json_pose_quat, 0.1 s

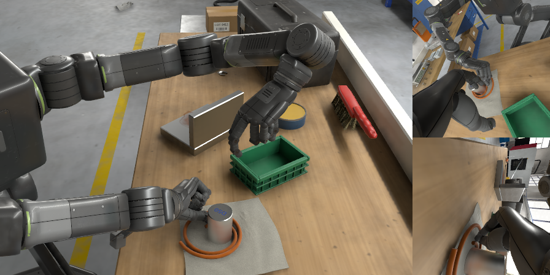R 446 297 833, 43 55 -71, -79 62 0, 0, tips 7 47 123, 18 45 123, 6 46 64, -10 43 56, -22 42 51. L 464 421 973, 0 0 -100, 27 96 0, 75, tips 15 -2 124, 24 -92 126, 6 -92 125, -10 -40 66, -21 -39 60. Camera 886 -175 1503, -56 59 -58, 73 68 0
{"right": {"position": [0.446, 0.297, 0.833], "rotation": [0.342, -0.406, 0.831, 0.166], "gripper": 0.000, "thumb": [0.007, 0.047, 0.123], "index": [0.018, 0.045, 0.123], "middle": [0.006, 0.046, 0.064], "ring": [-0.010, 0.043, 0.056], "little": [-0.022, 0.042, 0.051]}, "left": {"position": [0.464, 0.421, 0.973], "rotation": [0.001, -0.138, -0.990, 0.000], "gripper": 0.075, "thumb": [0.015, -0.002, 0.124], "index": [0.024, -0.092, 0.126], "middle": [0.006, -0.092, 0.125], "ring": [-0.010, -0.040, 0.066], "little": [-0.021, -0.039, 0.060]}}

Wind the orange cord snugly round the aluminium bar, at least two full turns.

{"right": {"position": [0.446, 0.298, 0.840], "rotation": [0.343, -0.405, 0.831, 0.167], "thumb": [0.015, 0.034, 0.124], "index": [0.016, 0.059, 0.125], "middle": [0.006, 0.044, 0.071], "ring": [-0.010, 0.041, 0.062], "little": [-0.022, 0.041, 0.055]}, "left": {"position": [0.465, 0.422, 0.973], "thumb": [0.016, -0.002, 0.124], "little": [-0.021, -0.039, 0.059]}}
